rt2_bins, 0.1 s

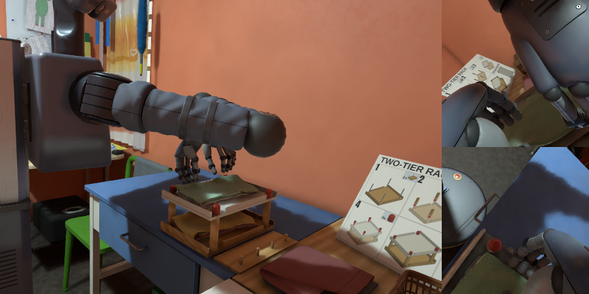R 346 -148 164, 3 -40 -92, -8 91 -40, 32, tips 15 24 124, 21 71 125, 4 71 125, -13 71 122, -27 73 110. L 468 -136 174, 3 -38 -92, -7 92 -39, 32, tips 15 -24 124, 21 -70 125, 4 -71 125, -13 -71 122, -28 -73 109. Base. Camera -196 -899 432, 65 74 -18, 76 -65 7

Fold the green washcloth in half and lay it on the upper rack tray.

0 129 129 136 135 127 128 150 128 128 128 128 128 128 128 128 128 128 128 128 128 128 128 128 130 136 136 128 126 153 128 128 128 128 127 128 128 127 128 128 126 128 128 126 128 128 128 128
